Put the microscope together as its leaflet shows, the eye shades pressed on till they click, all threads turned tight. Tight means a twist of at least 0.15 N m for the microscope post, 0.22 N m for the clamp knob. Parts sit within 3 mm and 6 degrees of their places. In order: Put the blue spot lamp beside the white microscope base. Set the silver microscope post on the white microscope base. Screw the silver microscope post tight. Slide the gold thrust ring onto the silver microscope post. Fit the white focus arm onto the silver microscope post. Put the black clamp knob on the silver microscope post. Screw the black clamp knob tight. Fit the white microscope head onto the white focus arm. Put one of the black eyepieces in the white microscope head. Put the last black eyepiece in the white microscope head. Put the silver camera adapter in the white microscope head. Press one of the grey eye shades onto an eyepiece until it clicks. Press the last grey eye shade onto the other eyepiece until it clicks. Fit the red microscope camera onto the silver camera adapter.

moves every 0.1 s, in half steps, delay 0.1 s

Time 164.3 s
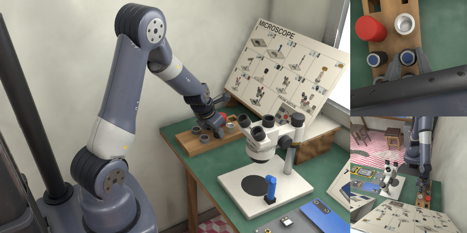C535 R527679479534590526560500420031e474558426

R495442487501502497500
R491432471501506497500
R486424454506512498500
R484422444509522494500
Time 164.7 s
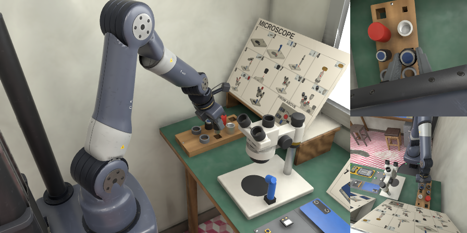C535 R526667476536590526558500419031e467552417

R486426439510530494500
R488432438512532493500
R491438441512532493500
R493444445512532493500
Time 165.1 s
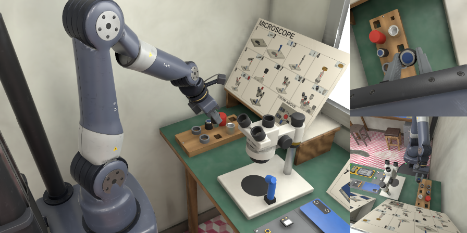C535 R523650463545586525541505409031e452546401

R495446444512534493500
R495450446512532493500
R498452447512532493500
R500454446512532493500
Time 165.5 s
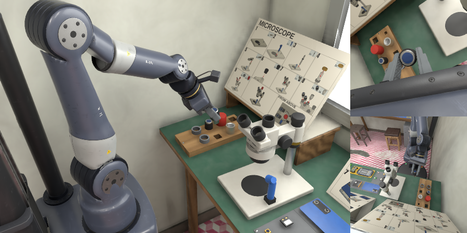C535 R521639451555581521518513403031e440544388

R500454446512532493500
R501454444512532493500
R503454443512534493500
R505456442512534493500
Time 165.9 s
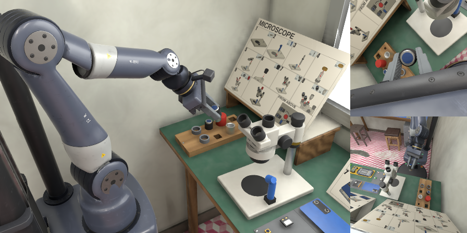C535 R521628439563576514495522403031e430546378

R508456441511532491500
R511456437511532491500
R515454431512532493500
R522452426512532493500
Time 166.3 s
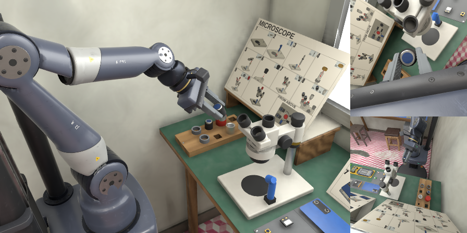C535 R523619426570572505473532409031e420549372

R530456423512532493500
R539464420510530494500
R547476429507522495500
R551496449503510497500
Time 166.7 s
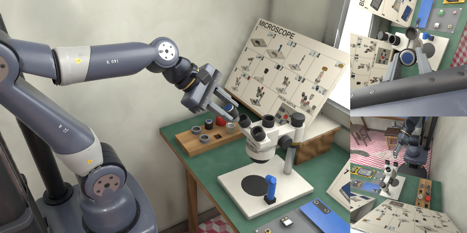C535 R529609409573568495455542421031e412551375

R545512471
R530520488
R516518498500500500500
hold
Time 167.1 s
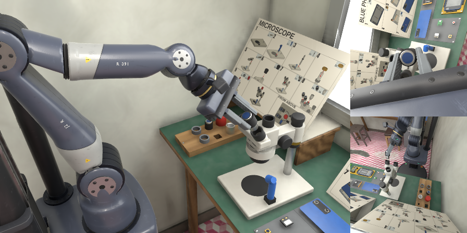C535 R538611402574567492452544424031e417548382

hold
hold
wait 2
R501500502
hold
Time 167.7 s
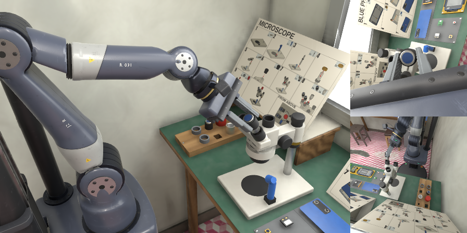C535 R539612402574567492452544424031e418548383

R503500501
R502500499
hold
hold
R502504499
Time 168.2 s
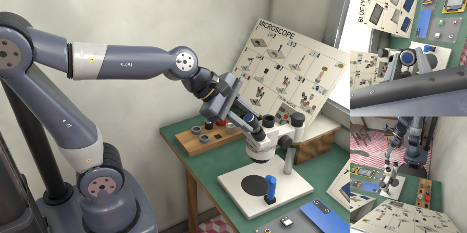C535 R539612402574567492452544424031e418548383

R502508499
R504508500
R505508502
R505510502
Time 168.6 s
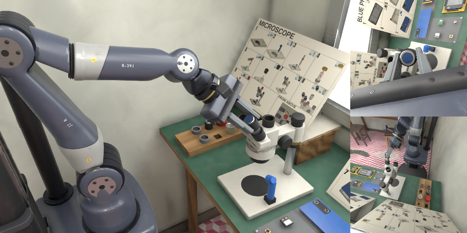C535 R540613402574567492452544424031e419547383

R505510502
R507510501
R507510501
R504508500
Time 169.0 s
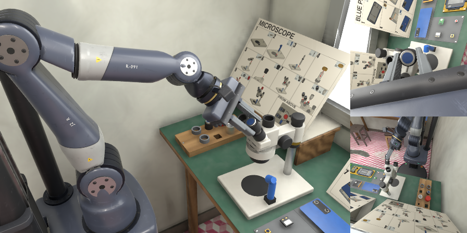C535 R541616403573567492452544424031e422547384

R504508500
R504508500
R504506500
R503504501
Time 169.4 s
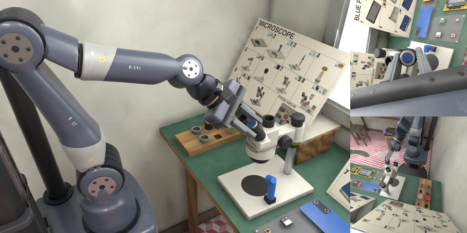C535 R542618403574567492452544424031e423546384

R503504501
R503504501
R504506500
R504510500
R502500499
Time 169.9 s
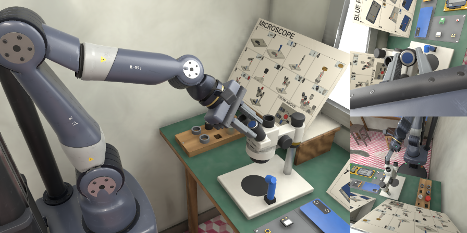C535 R542618404574567492452544424031e424546385

hold
hold
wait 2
R500500500500500500516
hold
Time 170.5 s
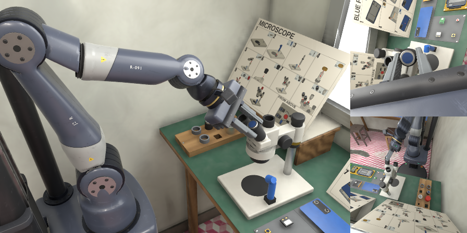C535 R542618404574567492452544424031e424546385

hold
R502500499
R500500500
R491494504
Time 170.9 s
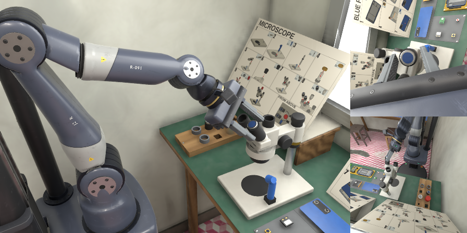C535 R542618404574567492452544424047e424546385

R478486511
R466486527500498500500
R458494547498494501500
R456508567494486502500
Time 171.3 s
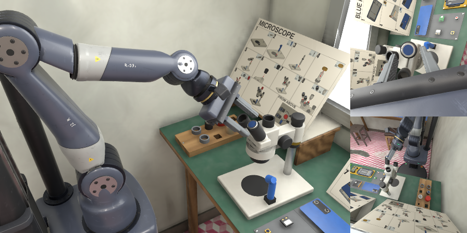C535 R538616407574567493452544424047e420547382

R457520582490476506500
R461526585488470507500
R468530582488466507500
R472532576488466507500
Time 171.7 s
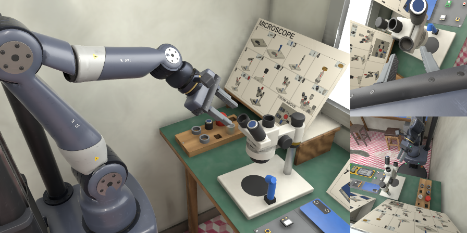C535 R528619423572569499464537414047e423547376

R475534572489466509500
R477534567489466509500
R480532564488466507500
R482532563488466507500
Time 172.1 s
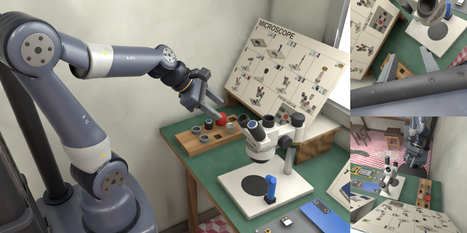C535 R522626439567573510485526405047e431546378

R482534561488466507500
R482534561488466507500
R483536561488466507500
R485538560488466507500
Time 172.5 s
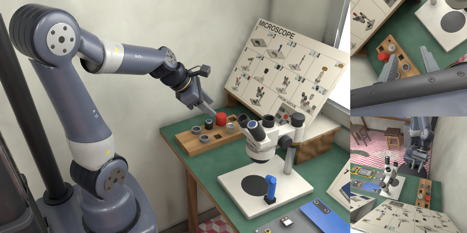C535 R518634453560578518509516402047e438545385

R485538558488466507500
R486540557488468507500
R488546561489468509500
R489552565489466509500
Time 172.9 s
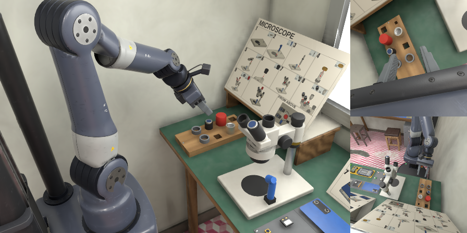C535 R515642466550583524532508406047e446545395

R491556564488466507500
R496564564488468507500
R501572562490472506500
R507570549494482502500
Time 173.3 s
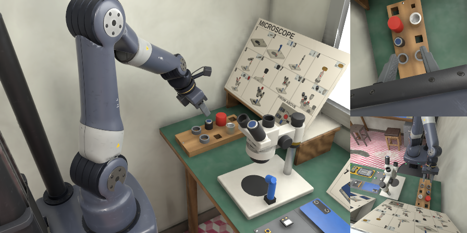C535 R513655481539588527554501416047e456548411

R512560534498490501500
R511544522
R510530513
R506514504
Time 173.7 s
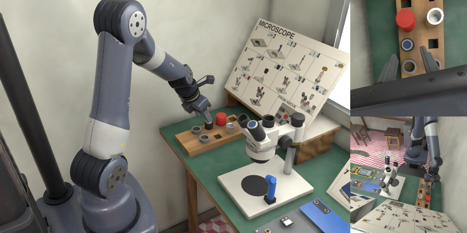C535 R515669490535590527562500422047e464554424

R502504499
hold
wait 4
R500498496
hold
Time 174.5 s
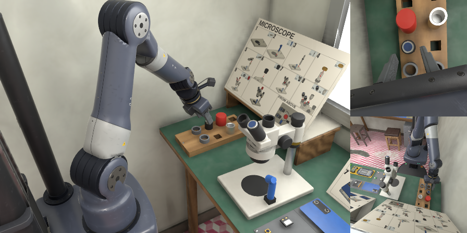C535 R516671491535589528562500422047e465555426

hold
R499498498
hold
R502504499
R506516504
R510528509
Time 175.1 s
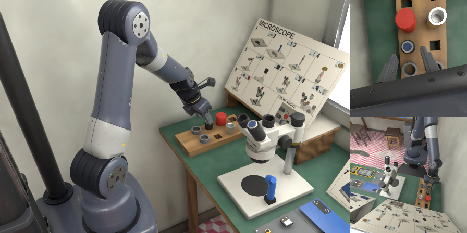C535 R516671490535589528562500422047e465555426

R513536512
R515534509
R511526506500502500500
R507516501
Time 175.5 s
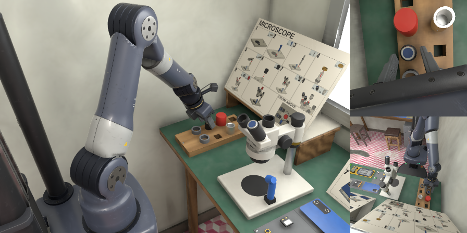C535 R519678493535589528562500422047e469559432

R503506501500500500500
hold
R499498498
hold
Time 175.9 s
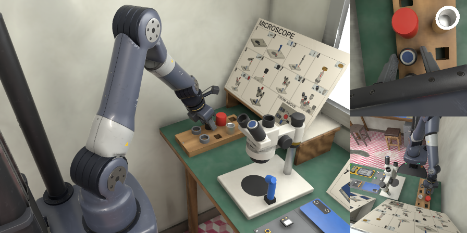C535 R520681494535590527562500421047e471561434

R501498497500500500460
R499498498500500500460
R499498498500500500460
hold
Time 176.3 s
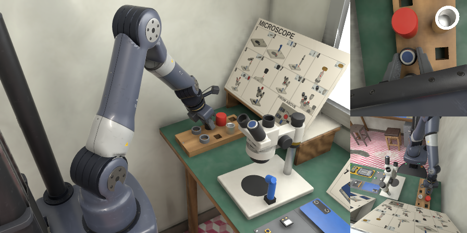C535 R520681494535590527562499421031e471561434

hold
hold
R499494498
R499482498
R501468497
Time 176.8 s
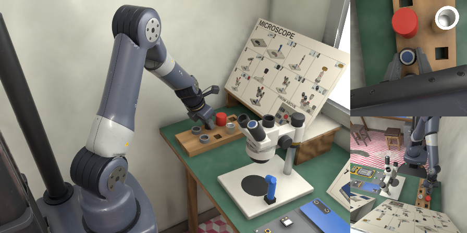C535 R520680493535590527562499421031e471561434

R501456497
R500446489
R500436474502504499500
R501428461504512499500
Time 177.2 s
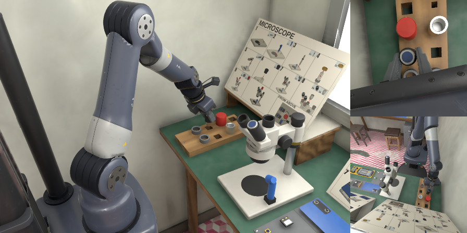C535 R520670492535590527561500421031e467557428

R504424447507522495500
R506426439510528494500
R506434439512530493500
R505442442512532493500
